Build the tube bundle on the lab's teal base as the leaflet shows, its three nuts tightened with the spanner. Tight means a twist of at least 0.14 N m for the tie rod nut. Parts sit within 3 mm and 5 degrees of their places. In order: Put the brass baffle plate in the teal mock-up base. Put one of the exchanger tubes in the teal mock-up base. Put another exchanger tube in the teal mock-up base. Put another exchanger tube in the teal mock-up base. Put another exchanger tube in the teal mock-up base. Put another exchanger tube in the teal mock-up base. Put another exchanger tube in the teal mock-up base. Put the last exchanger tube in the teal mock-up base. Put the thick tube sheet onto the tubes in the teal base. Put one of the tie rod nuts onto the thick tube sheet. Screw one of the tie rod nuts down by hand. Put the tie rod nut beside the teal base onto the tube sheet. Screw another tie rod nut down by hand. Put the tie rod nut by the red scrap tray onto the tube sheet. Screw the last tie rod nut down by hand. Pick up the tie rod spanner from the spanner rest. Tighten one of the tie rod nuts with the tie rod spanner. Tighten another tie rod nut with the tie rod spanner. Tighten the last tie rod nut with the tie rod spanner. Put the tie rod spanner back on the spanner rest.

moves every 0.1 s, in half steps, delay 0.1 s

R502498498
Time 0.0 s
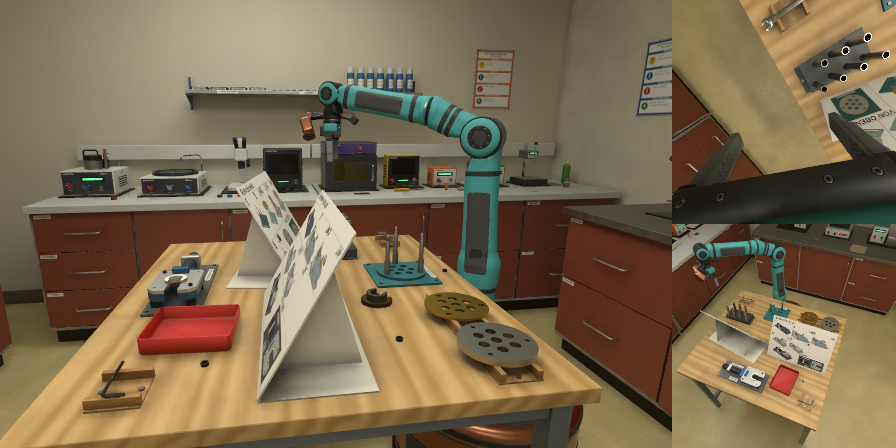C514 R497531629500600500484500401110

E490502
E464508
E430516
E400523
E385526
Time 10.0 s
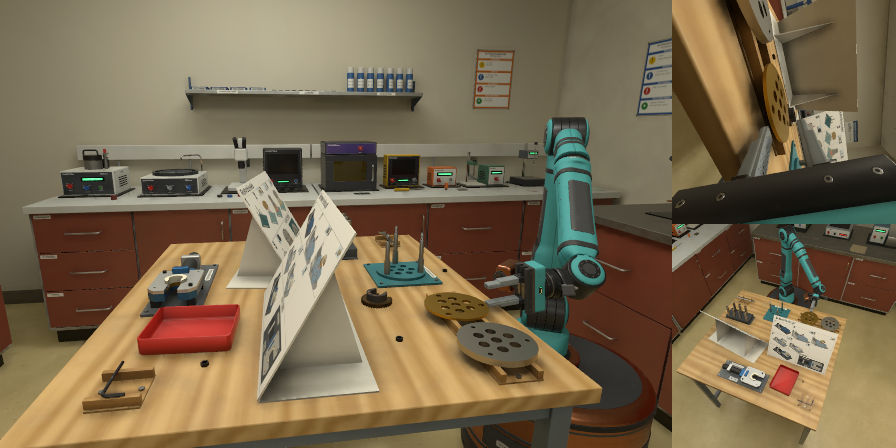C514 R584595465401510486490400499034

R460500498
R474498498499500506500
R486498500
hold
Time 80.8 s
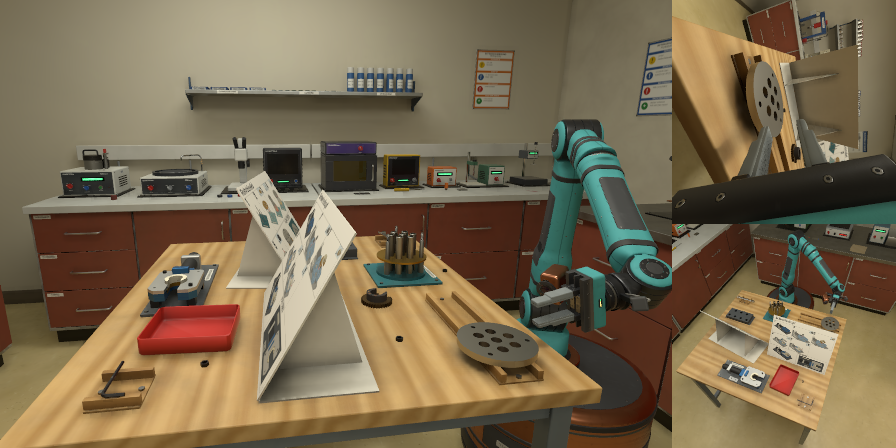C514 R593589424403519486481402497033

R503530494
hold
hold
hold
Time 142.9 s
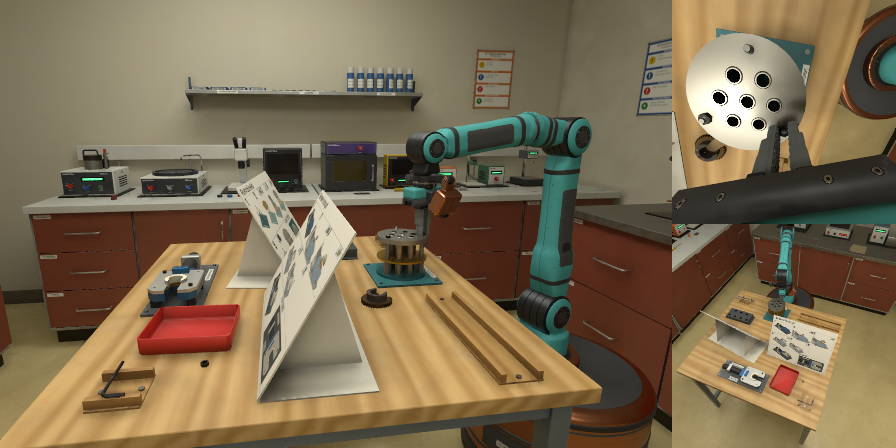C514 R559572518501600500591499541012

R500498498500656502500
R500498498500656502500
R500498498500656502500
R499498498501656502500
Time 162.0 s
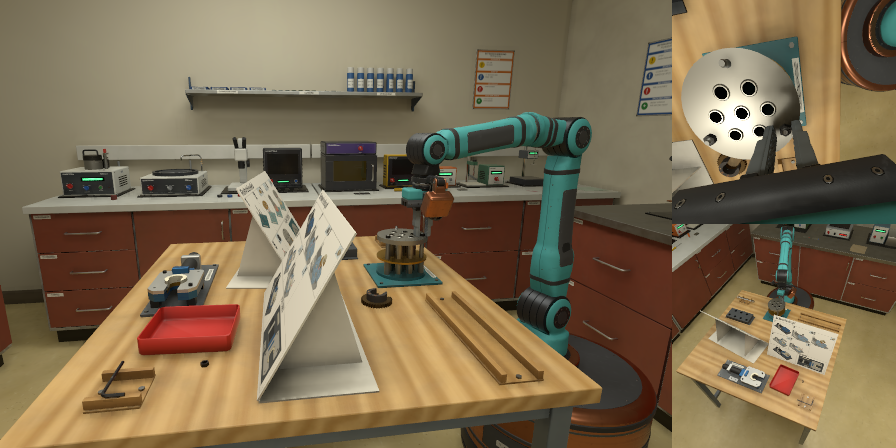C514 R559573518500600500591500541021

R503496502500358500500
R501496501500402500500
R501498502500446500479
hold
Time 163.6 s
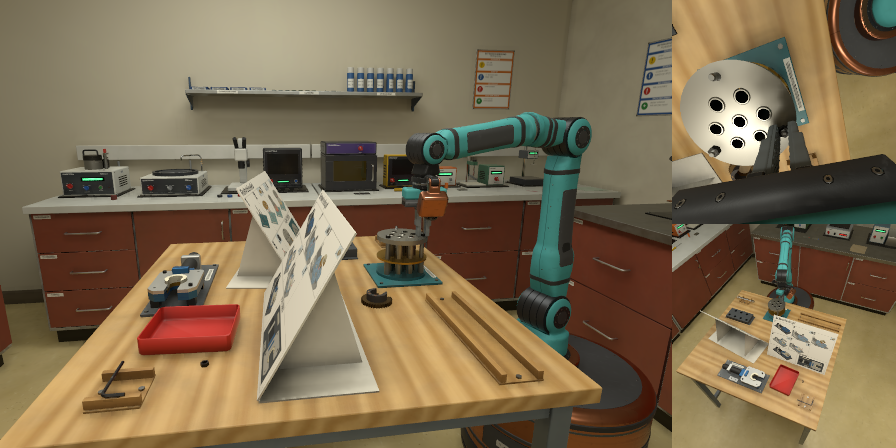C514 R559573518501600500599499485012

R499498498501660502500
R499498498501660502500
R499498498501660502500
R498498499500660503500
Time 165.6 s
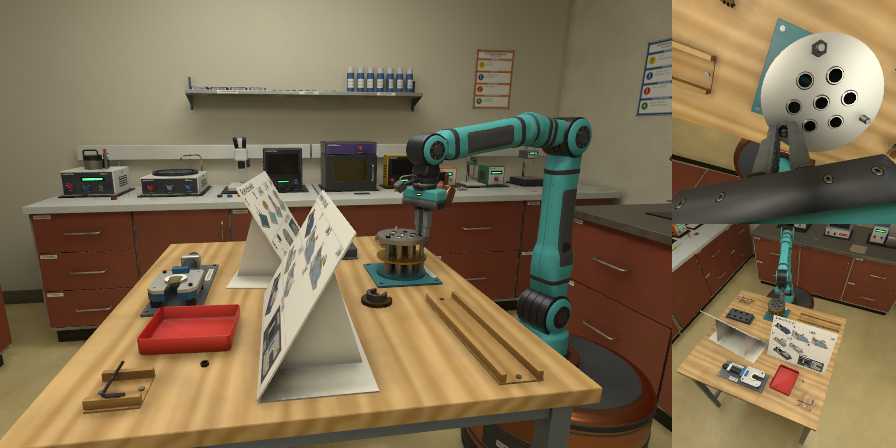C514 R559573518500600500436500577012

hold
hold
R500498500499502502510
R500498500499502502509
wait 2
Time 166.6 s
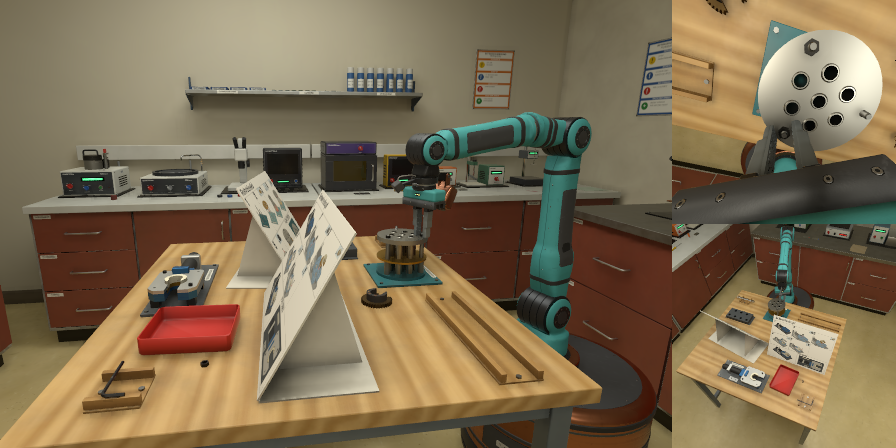C514 R559574518500600500440500580021

R503496502500488500500
R503496502500448500500
R502498501500404500500
R502498501500368500500
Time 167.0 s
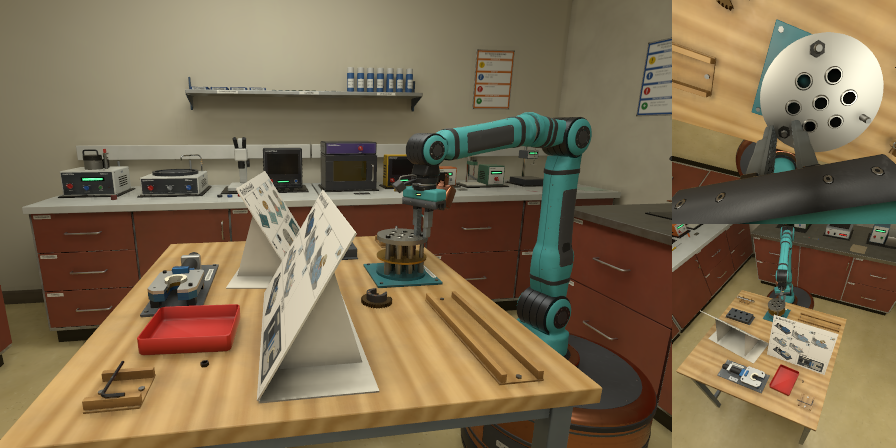C514 R559573518500600500426500567021

R503498500500350500500
R503498501500344500500
R503498501500342500500
R502498502500340500500
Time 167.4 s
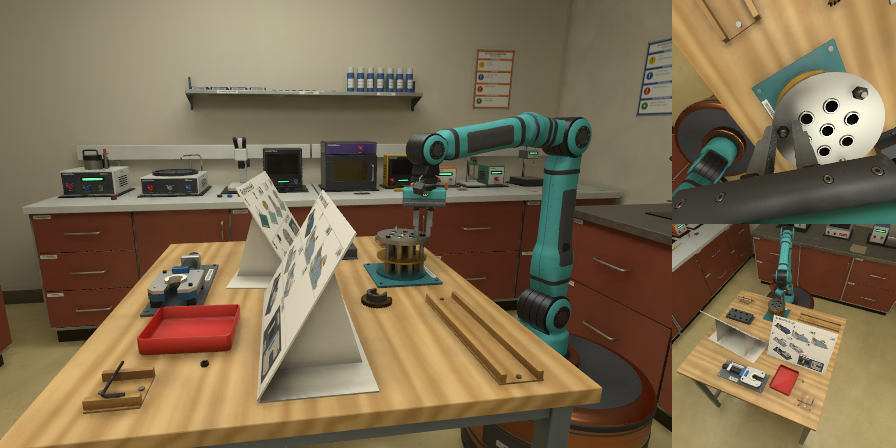C514 R559573518500600500400500494021

R502496502500340500500
R504496501500340500500
R502498501499340502500
R502498501499340502500
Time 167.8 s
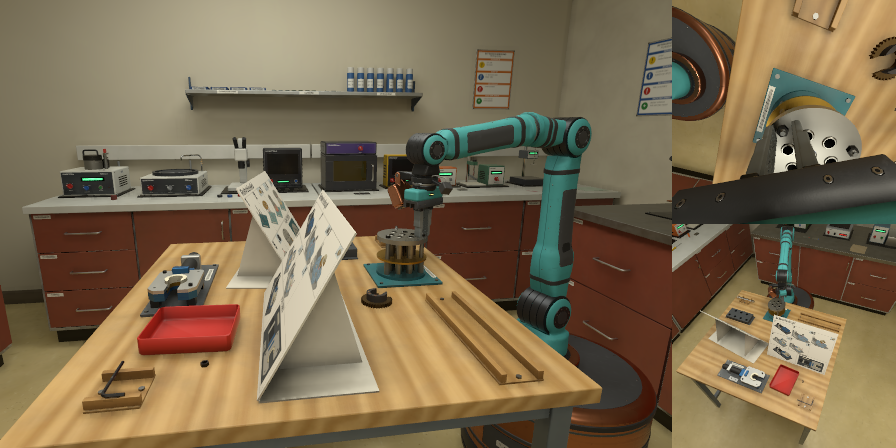C514 R559573518500600501430501429021

R501498502498340501500
R503496501500340500500
R502498501500342500500
R502498502500342500500
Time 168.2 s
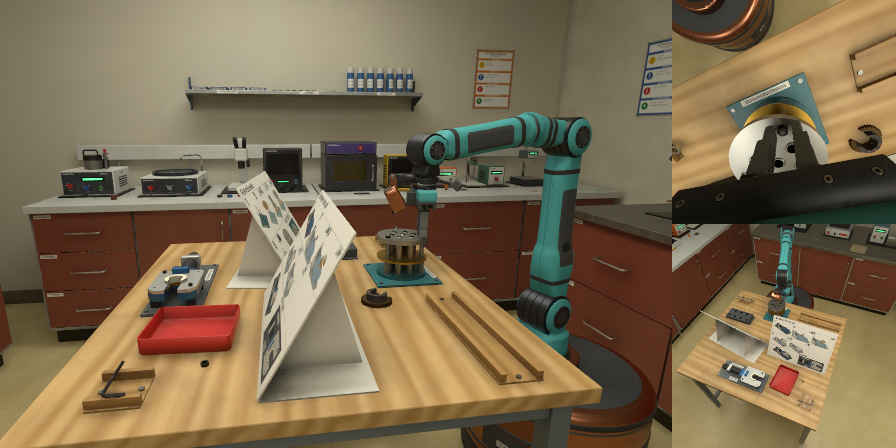C514 R559573518500600500517500401021

R502498502500342500500
R502498501500340500500
R502496501500340500500
R503496503499340499500
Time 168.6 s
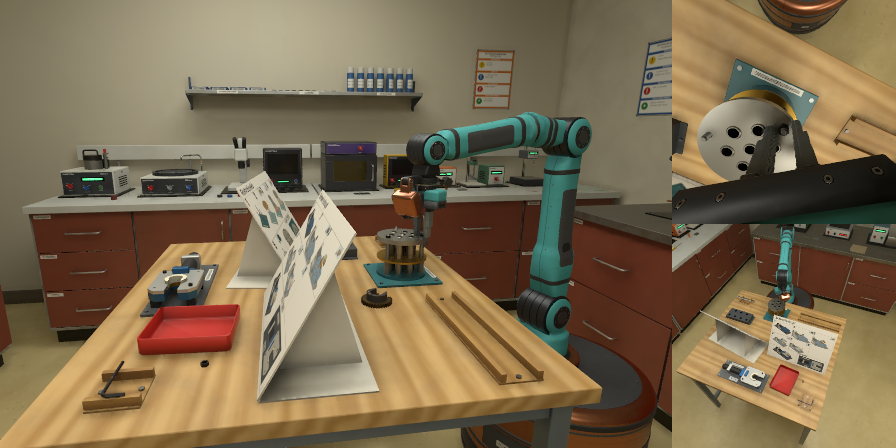C514 R559573518500600500578500438021

R504496502499350498500
R503498501499392498500
R502498502500436500479
hold
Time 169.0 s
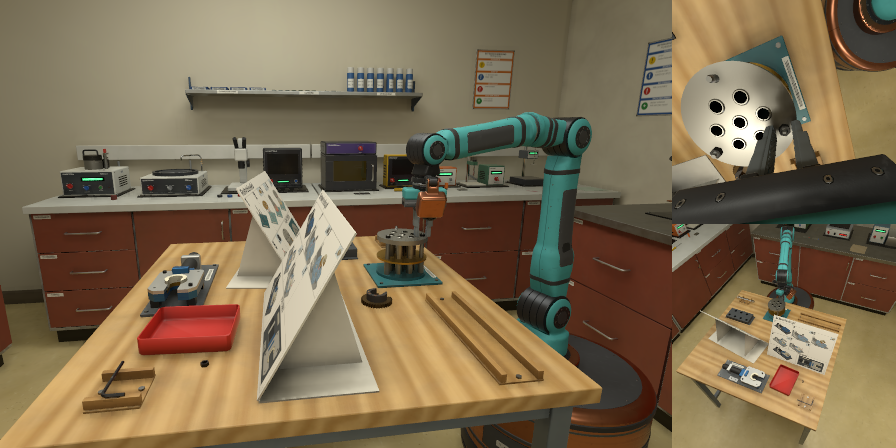C514 R559573518500600500600500505021

hold
hold
R500498502500510500500
R500498502500552500500
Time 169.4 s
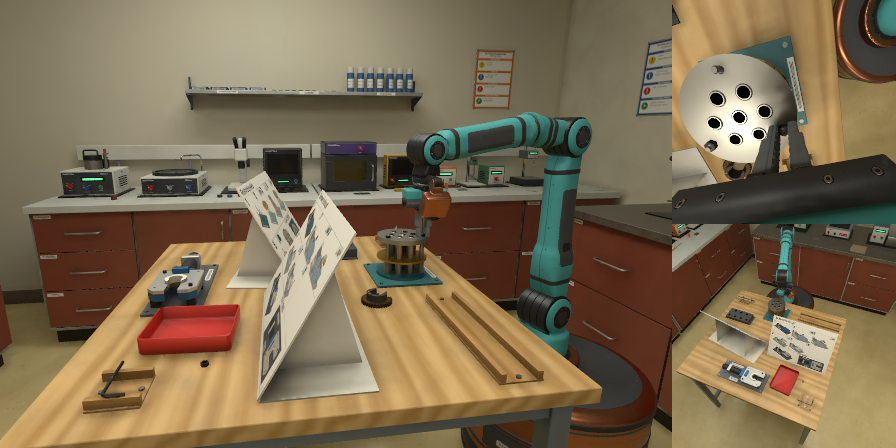C514 R559573518500600500599500512012

R500498502500596500500
R500498502500630502500
R500498502500648502500
R500498502500654502500
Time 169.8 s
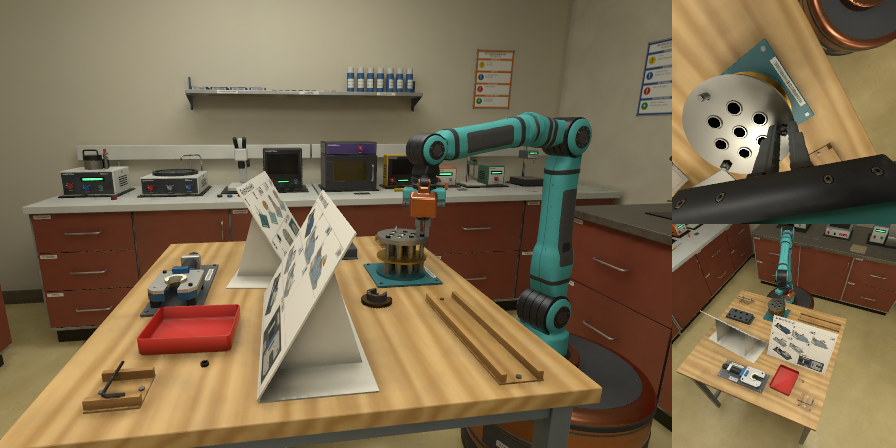C514 R559573518501600500595499468012

R501498502501656502500
R501498502501656502500
R501498501501656501500
R502498501502656501500
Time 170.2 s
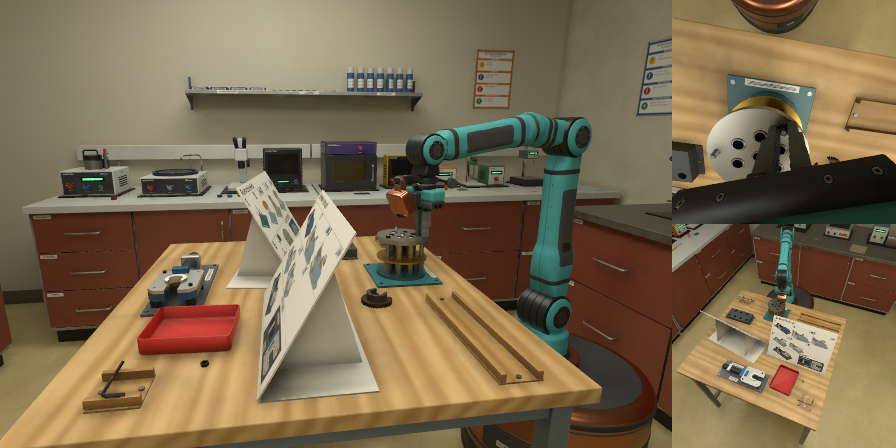C514 R559573518500600500541500409012

R502498501500656500500
R502498500500656500500
R502498500500656502500
R502498499501656502500
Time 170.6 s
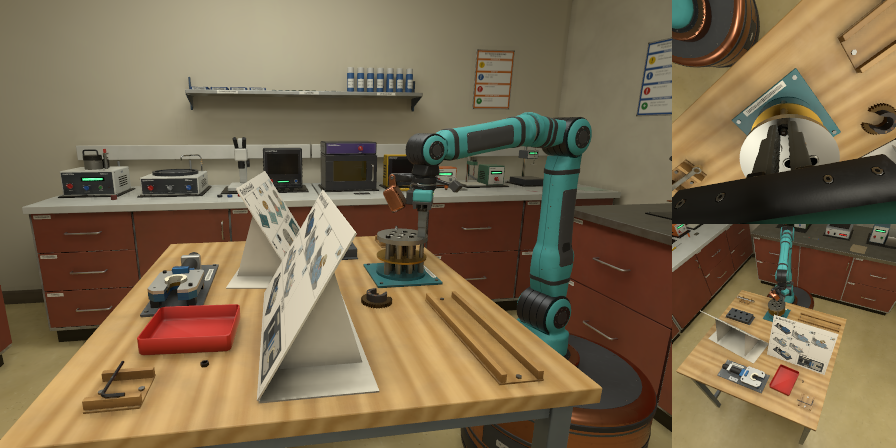C514 R559574518500600500452500412012

R502498499500656500500
R502498499500656500500
R501498498500656500500
R502498496500656500500
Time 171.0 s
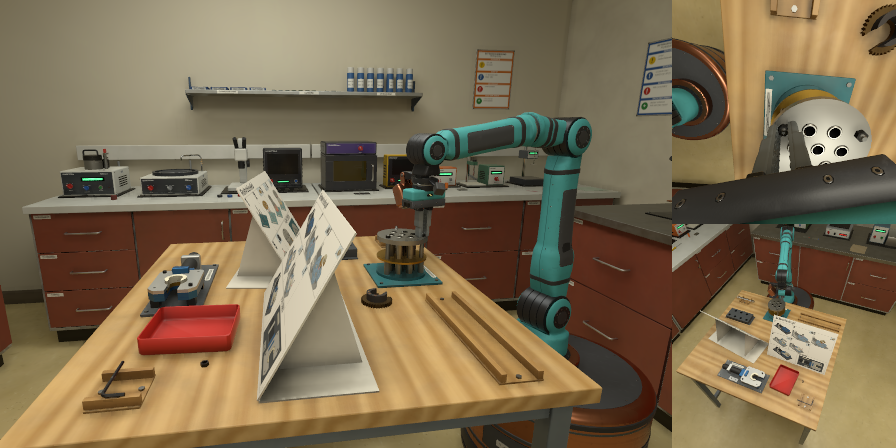C514 R559574519500600500403500475012

R501498496500656500500
R500498496500656500500
R499498496500646502500
R499498496499606503500
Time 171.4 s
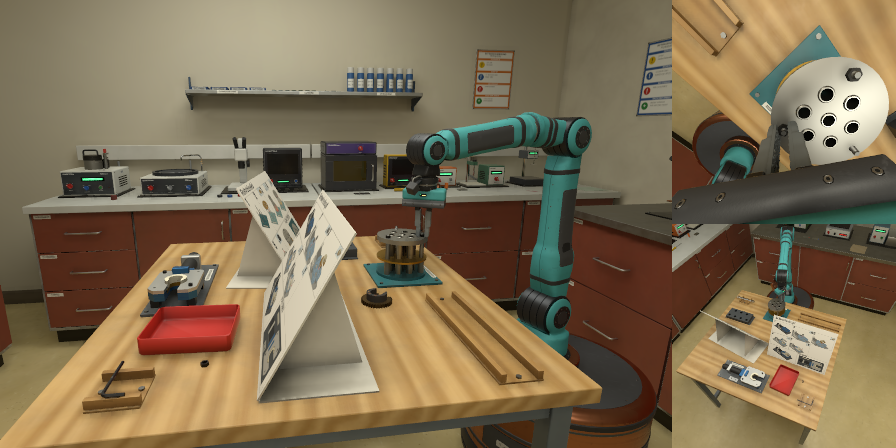C514 R559574519501600501415500553012

hold
R497498497498526501500
hold
hold
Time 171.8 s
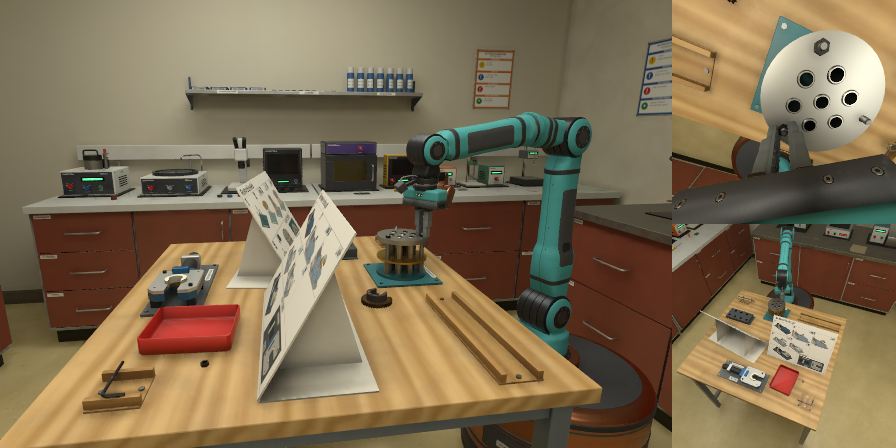C514 R559574518501600501432500574012

hold
R497498497499500501510
R497498497499498501509
hold
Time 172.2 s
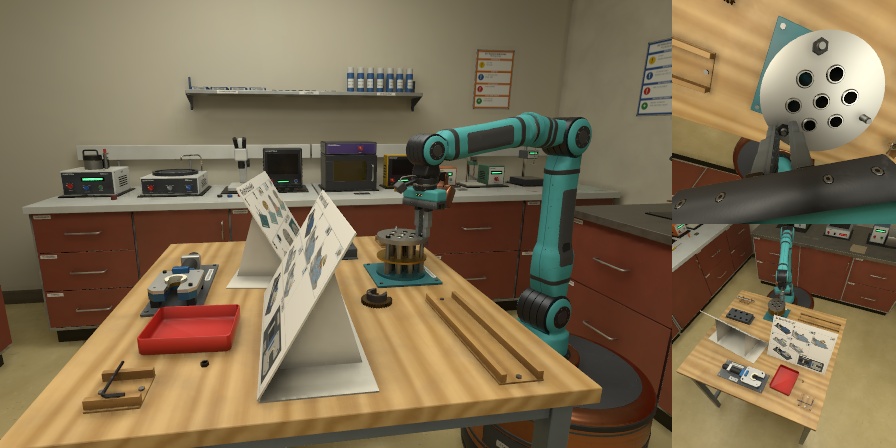C514 R559574518501600501433500574021

hold
R503492500499500501500
R497472500
R483450498499494501500
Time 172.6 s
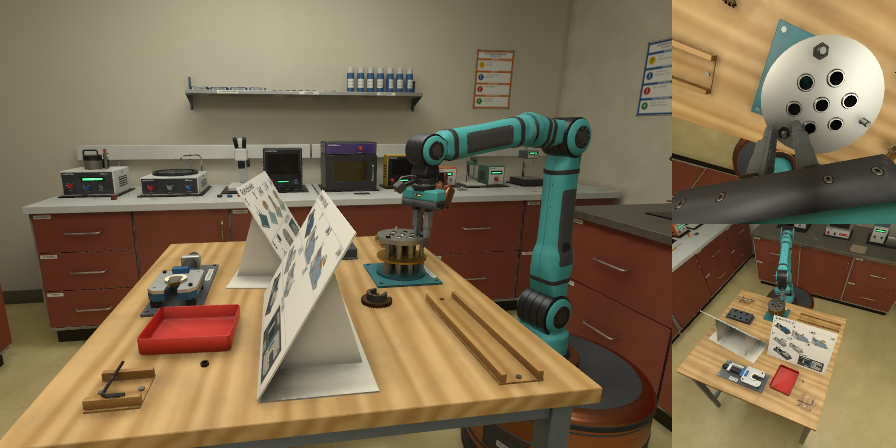C514 R559573518500600500432500574021

R449440491497470506500
R414440483496442510500
R384444478497422514500
R369446474499412517500
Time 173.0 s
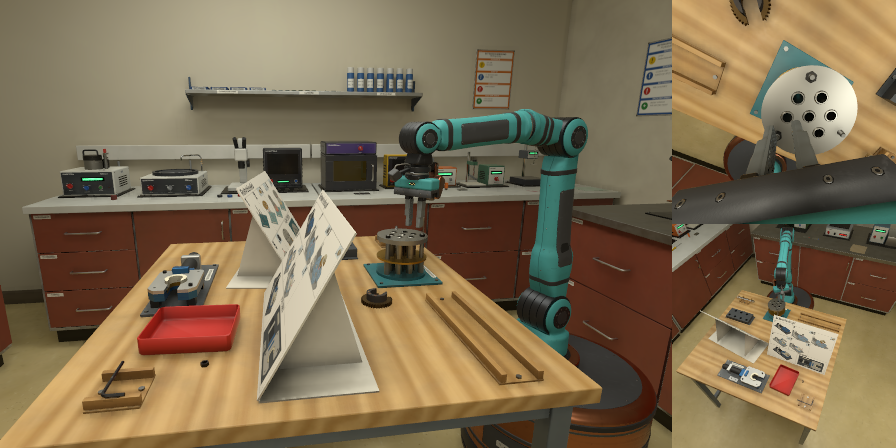C514 R548564516497600498418498557021

R360444473501410519500
R356444472502408521500
R354442473504408522500
R355444473504408526500
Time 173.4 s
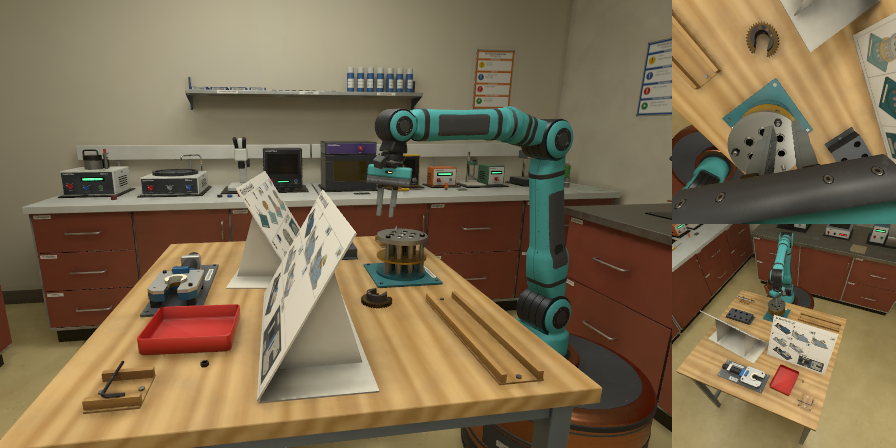C514 R527556511489599496401490513021

R355442472507408527500
R354442473510408528500
R354442473513408530500
R353442472515408531500
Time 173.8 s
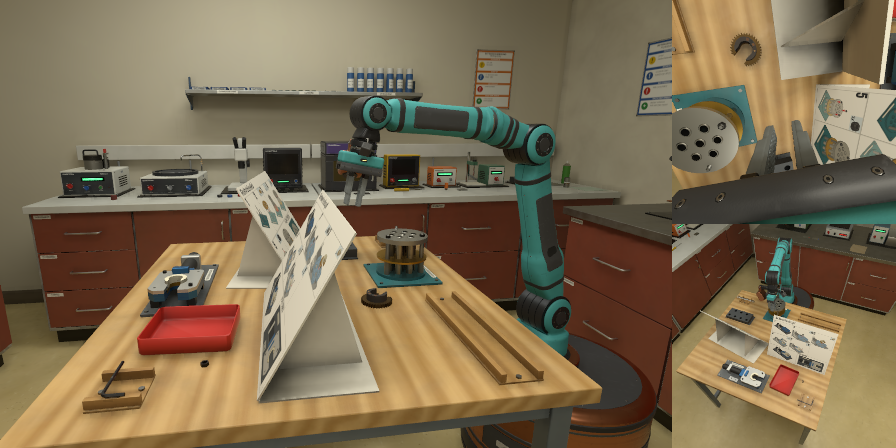C514 R504548507479597492409478465021

R353442471517408533500
R354442471519410536500
R352442471521410535500
R352440472523412539500
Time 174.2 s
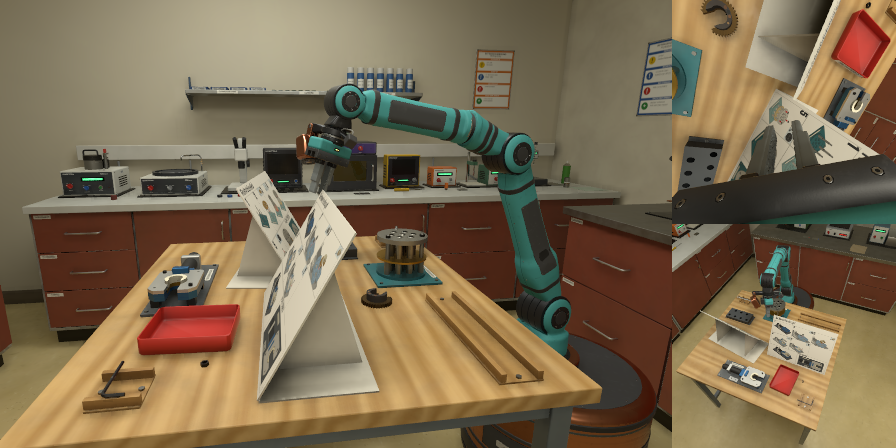C514 R482539502468594488440470425021

R352440472527414540500
R353440471528414544500
R353438471533416547500
R355440472535420550500
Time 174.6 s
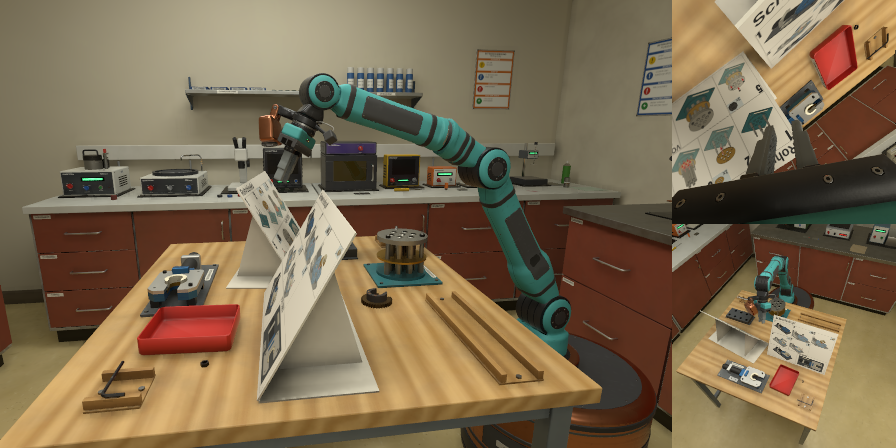C514 R459531498455588484486476404021

R365444475534428552500
R377448476533436549500
R403456481526450542500
R437470489517468530500
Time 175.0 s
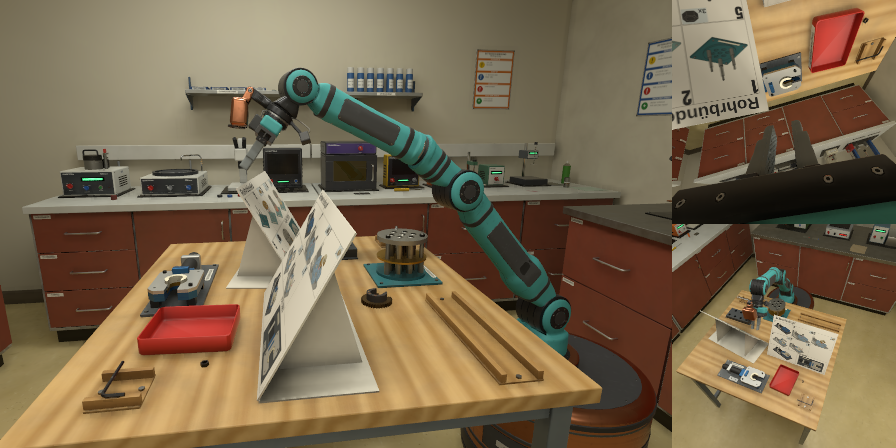C514 R441524494442579480522492403021

hold
hold
R501492503501498504500
hold
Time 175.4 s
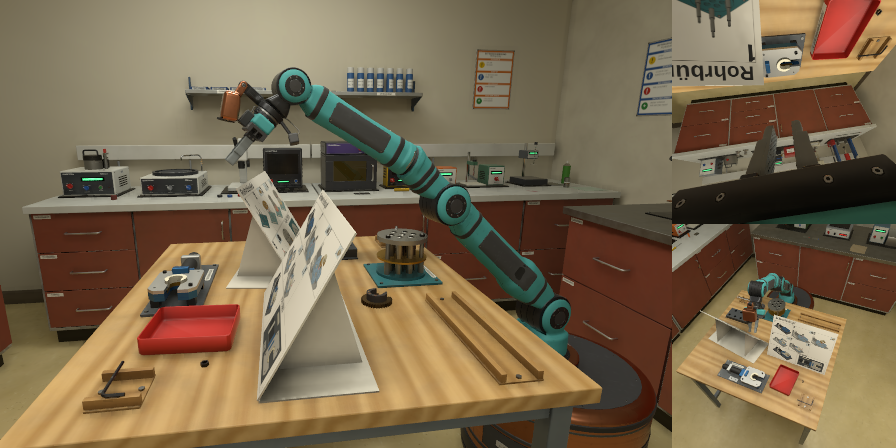C514 R435521493437574478532500405021

hold
hold
R521492505
R539488509499500502500
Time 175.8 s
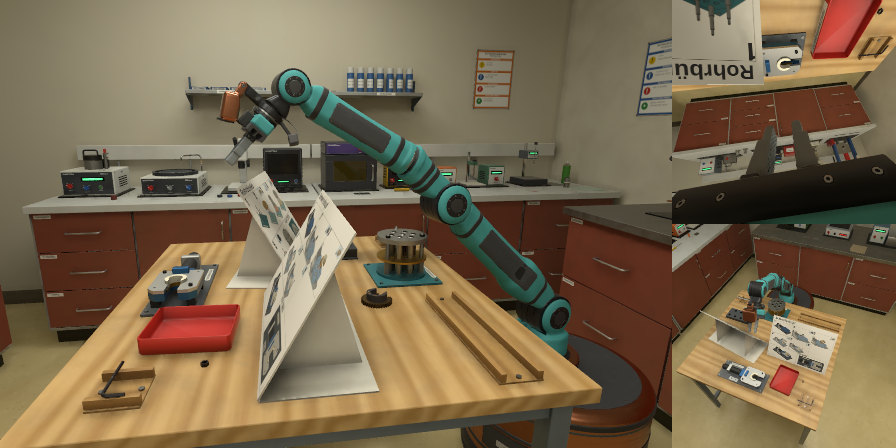C514 R435521493437574479532500405021

R557482513499500504500
R569478515497498508500
R575480517495498513500
R581480517494498519500
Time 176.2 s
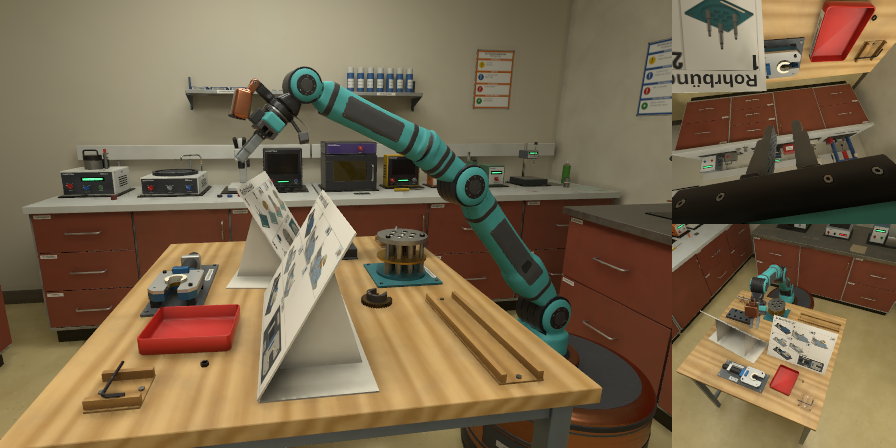C514 R442519495435573478532500405021

R588478520492498523500
R596474521490498528500
R593476520490498528500
R569482516
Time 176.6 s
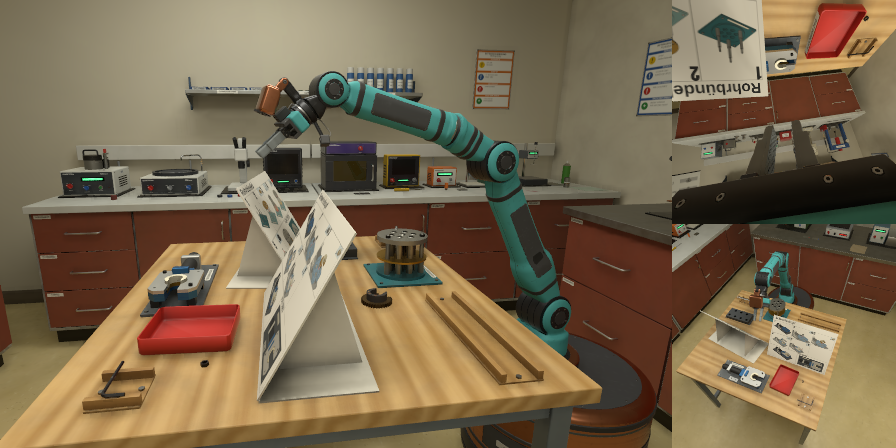C514 R455516497427564474533500406021

R541490510493500513500
hold
R506498502
R506494502500500500500
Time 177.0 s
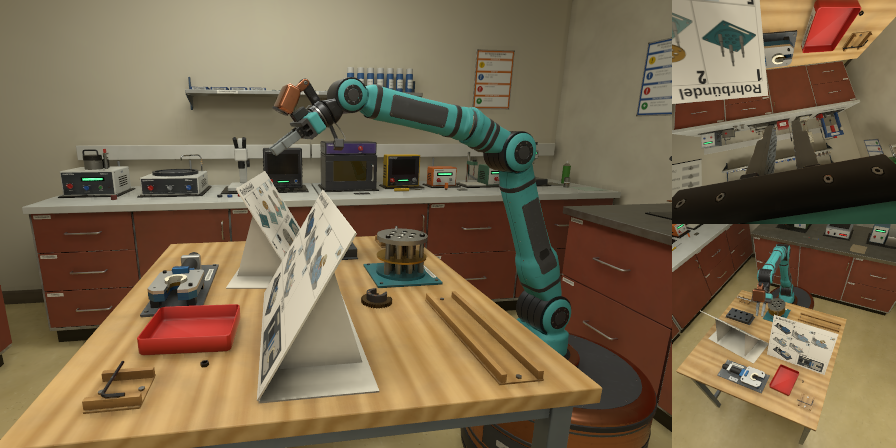C514 R461515498423557472534500406021

R506494502
hold
hold
B499503499
B497507496
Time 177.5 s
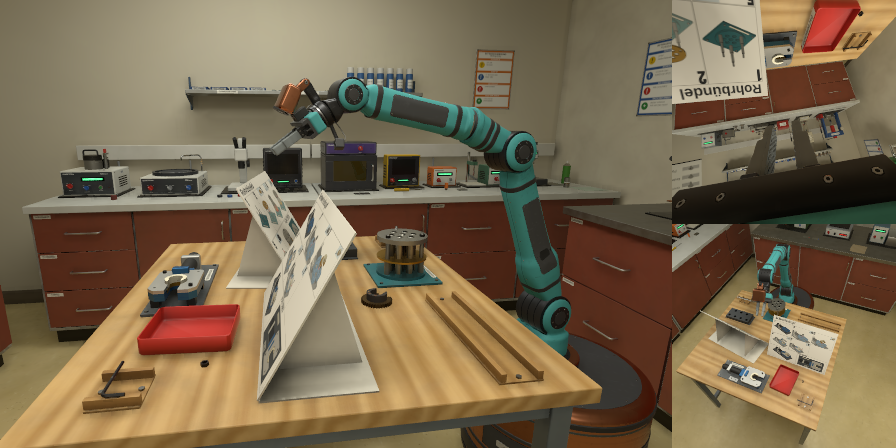C514 R461515498423557472534500406021

B494511494
B492516492
B490520490
B488525487
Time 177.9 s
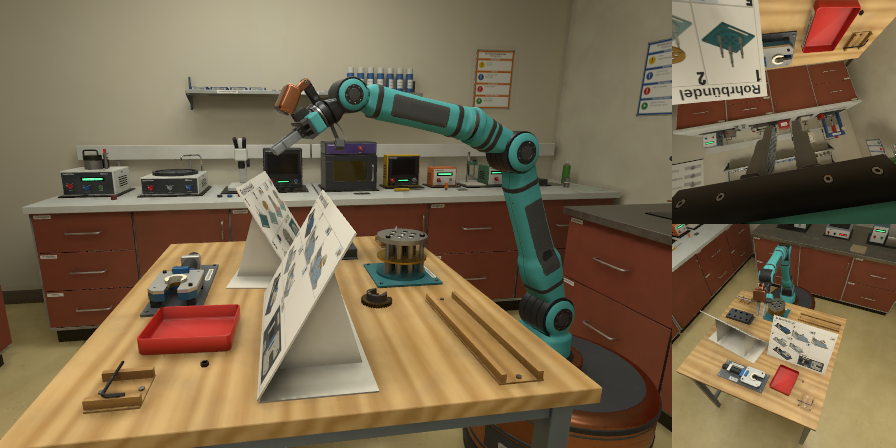C514 R462515497422557474532500405021

B486529485
B485533483
B483537481
B481541479
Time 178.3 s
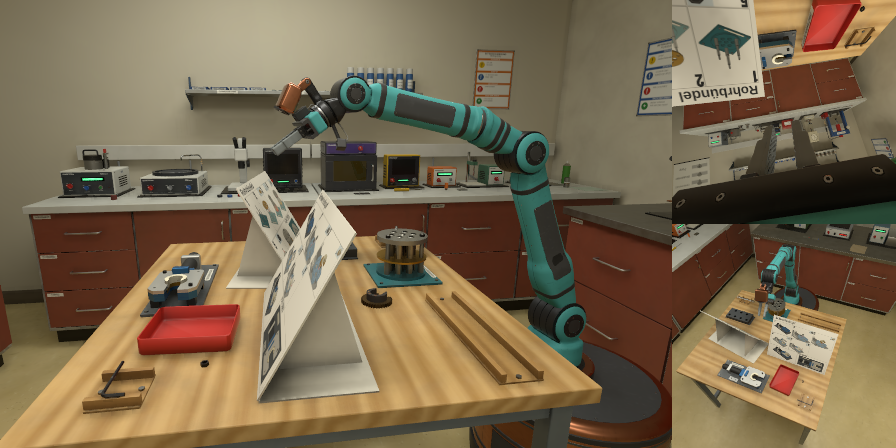C514 R462515495422557477528500404021

B479545477
B477548475
B476551473
B475554472
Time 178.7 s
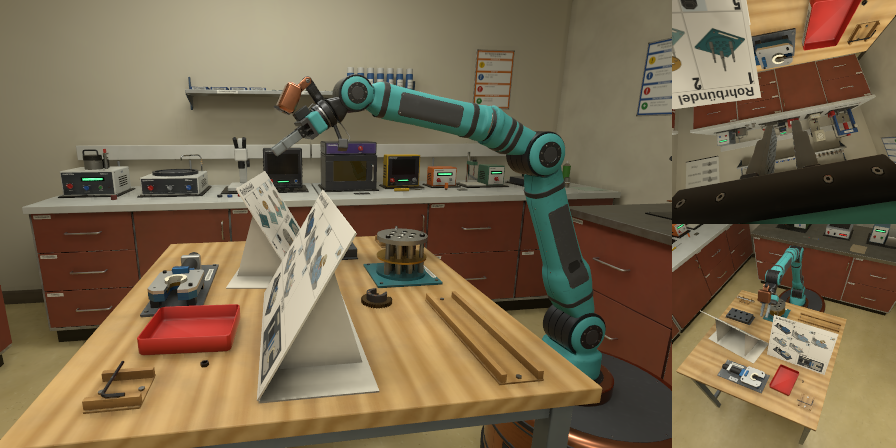C514 R463515492420558482522500402021

B474558471
B472561469
B471563467
B470564466
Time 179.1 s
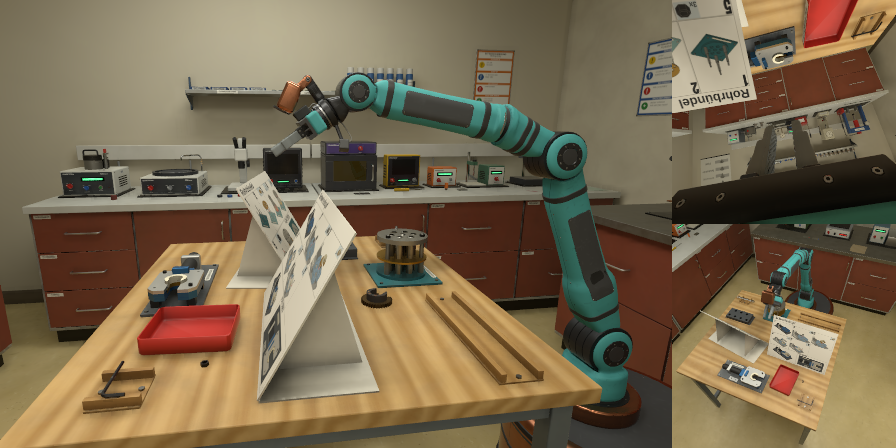C514 R463515486419558490513500401021

B470567466
B469569465
B468570464
B467571463
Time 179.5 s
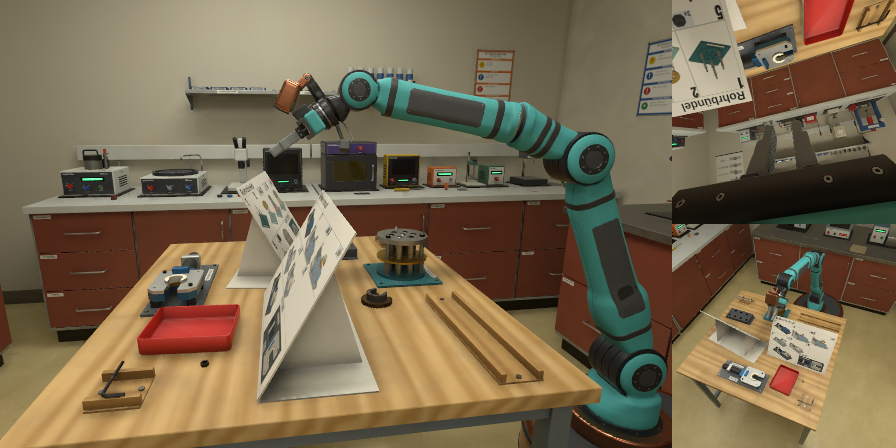C514 R463515481418557497504500400021

B467572463
B467573463
B467573463
B467573462
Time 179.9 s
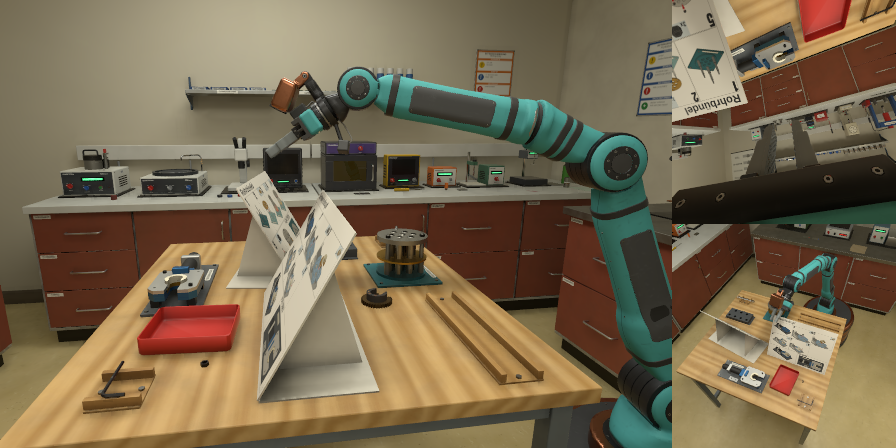C514 R462515474418558506492500400021

B468573462
B468572463
B468571464
B468570464
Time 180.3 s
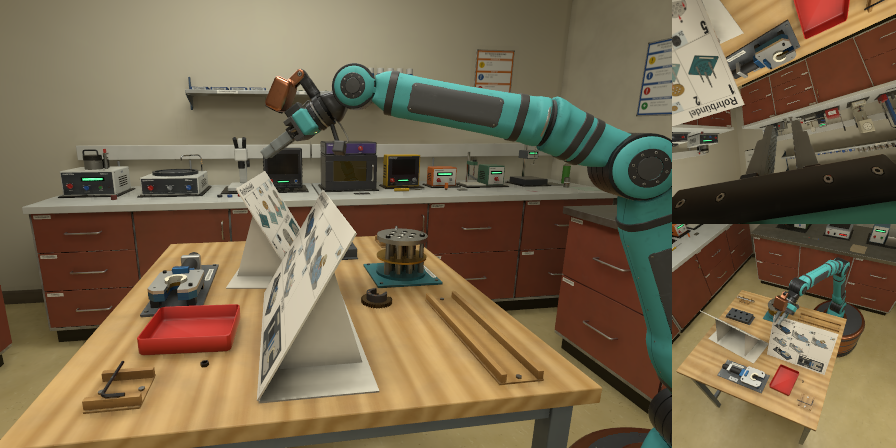C514 R461515469420558515482500402021

B469569465
B469567466
B470565466
B471562467
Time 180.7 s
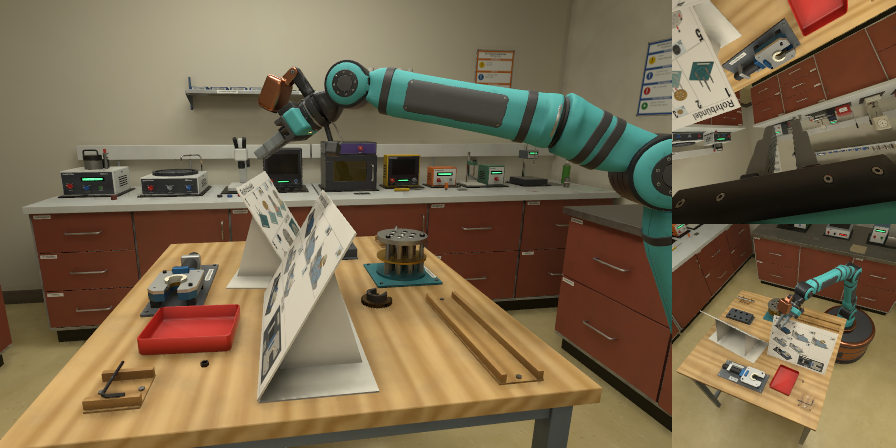C514 R459515464421558522473500404021

B473560469
B474557471
B475555472
B476551473
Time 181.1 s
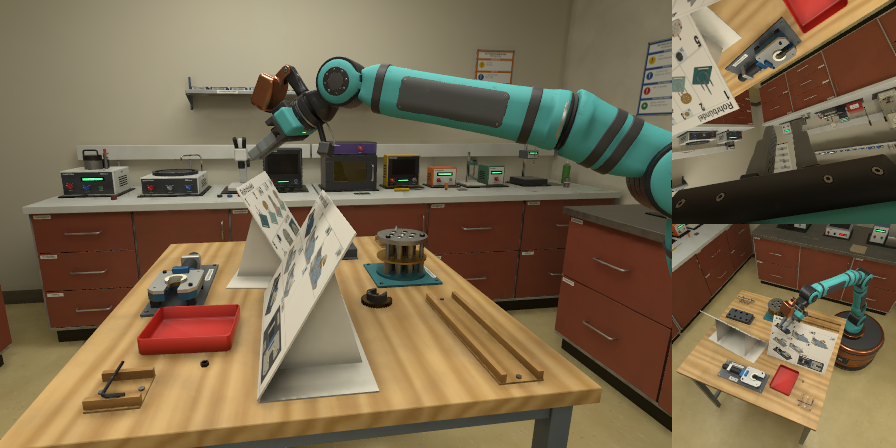C514 R457515459424558529464500407021

B478548475
B479544477
B481541479
B482537481
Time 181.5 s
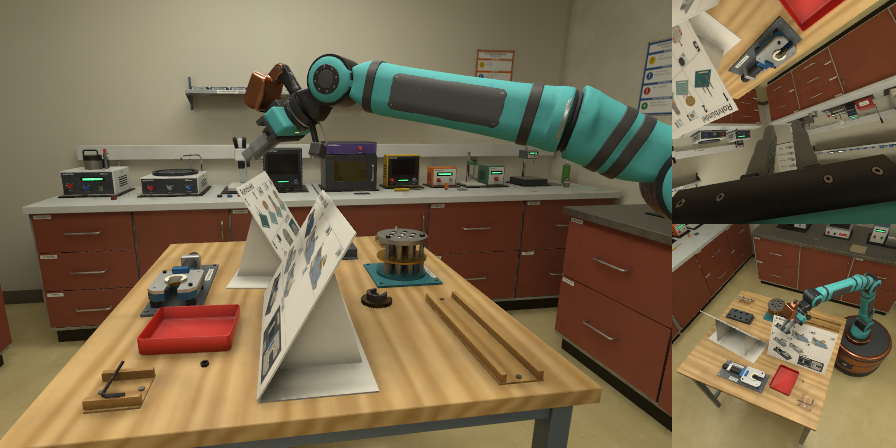C514 R455515456426558535458500409021

B484533483
B486529485
B489524487
B491520490
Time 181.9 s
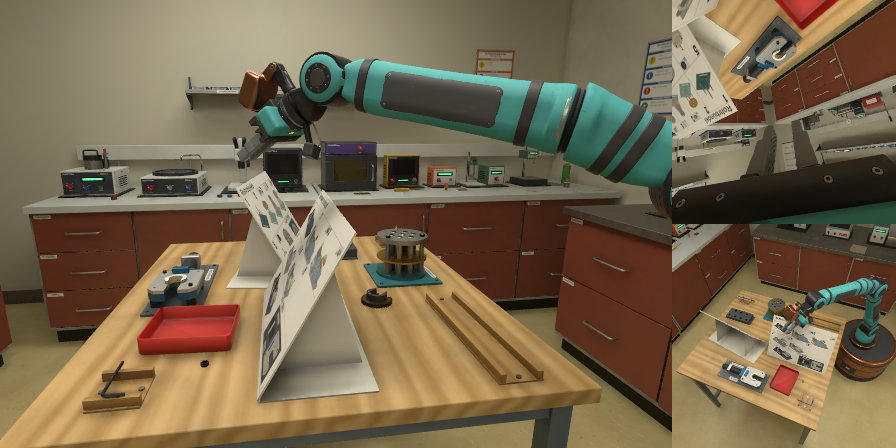C514 R454515453428557539453500412021

B493515492
B494511494
B496507496
B499504498
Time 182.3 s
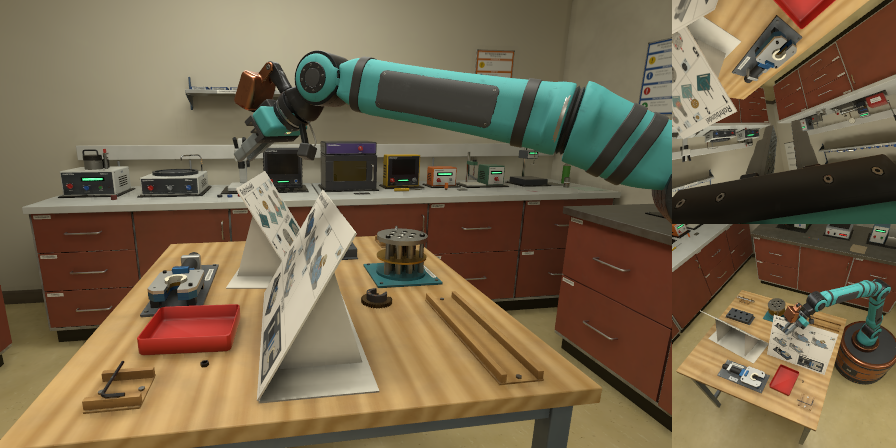C514 R453515452429558540451500413021

B500506497
B499513494
B497524489
B497533484
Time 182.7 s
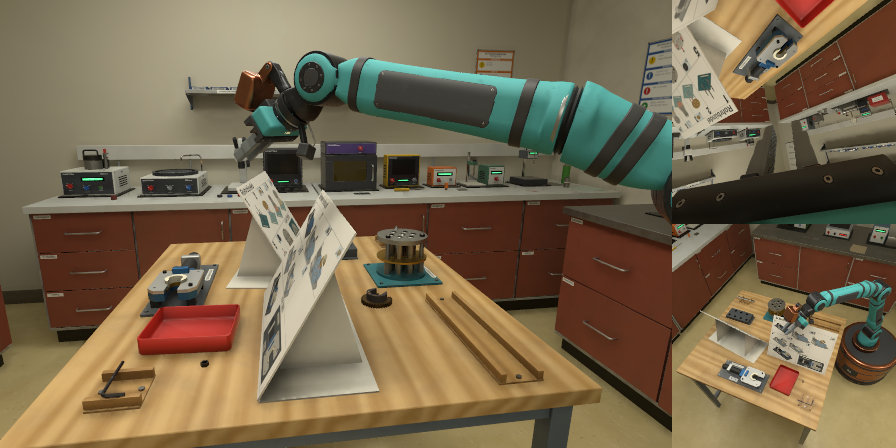C514 R453515453429557541450500413021

B497541480
B496548476
B496556473
B495562470
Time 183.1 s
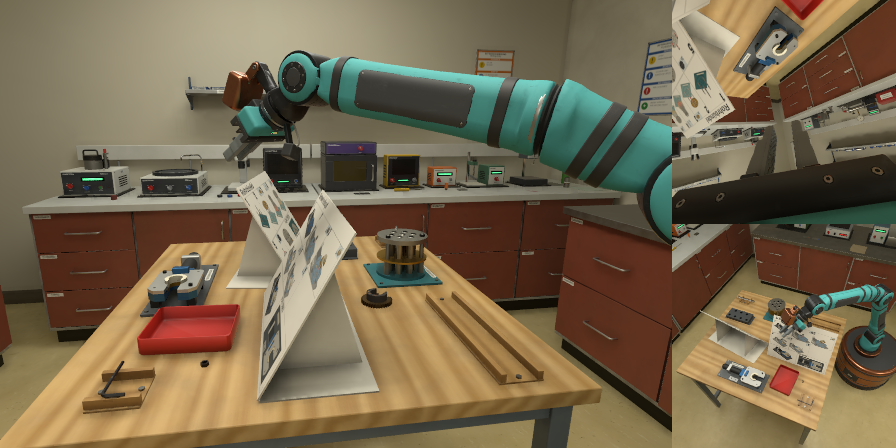C514 R446515455432558545445500417021

B495567467
B495570465
B495573464
B495574464
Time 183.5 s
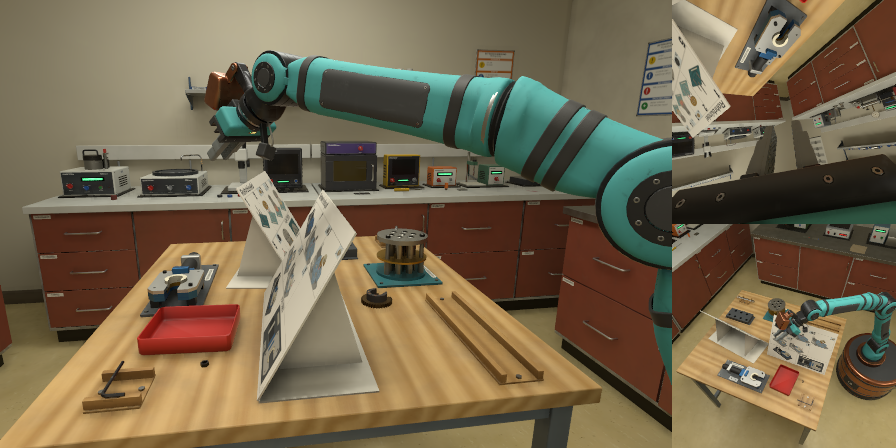C514 R436515459436557551437500422021

B495574464
B495573464
B495571465
B495568467
